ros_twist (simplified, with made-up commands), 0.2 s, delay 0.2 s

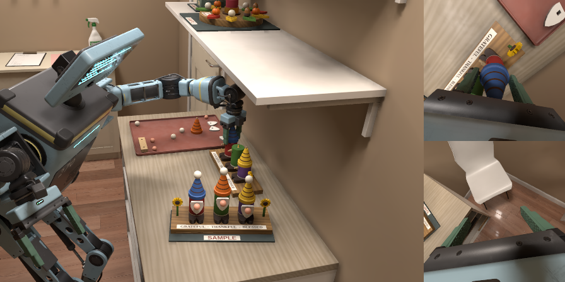R 367 -471 267, 55 -14 -82, -25 -97 0, 110. L 585 438 116, 1 0 -100, 51 86 1, 66. Base. Camera 840 -1062 920, -20 86 -48, 97 25 5

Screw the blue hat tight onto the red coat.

right_twist: {linear: {x: 0.000, y: 0.000, z: 0.000}, angular: {x: 0.00, y: 0.00, z: 0.00}}
right_gripper: {position: 0.110}
left_twist: {linear: {x: 0.000, y: 0.000, z: 0.000}, angular: {x: 0.00, y: 0.00, z: -0.77}}
left_gripper: {position: 0.055}
cmd_vel: {linear: {x: 0.000, y: 0.000}, angular: {z: 0.00}}
